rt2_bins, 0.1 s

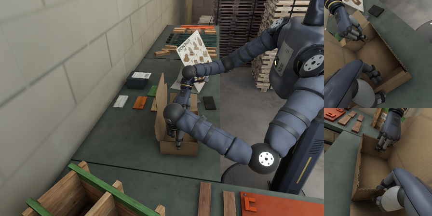R 502 39 859, -14 13 -98, 38 92 7, 0, tips 14 39 124, 17 51 126, 6 45 63, -11 44 56, -22 41 50. L 518 254 872, 0 18 -98, -3 98 18, 23, tips 15 -27 123, 23 -65 124, 6 -66 124, -10 -41 60, -21 -41 54. Base. Camera 454 912 1528, 16 -80 -58, -99 -17 -4

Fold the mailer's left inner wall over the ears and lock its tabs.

0 128 128 128 128 128 128 255 128 128 128 128 128 128 128 128 128 128 128 128 128 128 128 128 129 128 128 128 128 243 128 126 128 128 130 128 128 130 128 128 128 128 128 128 128 128 128 128
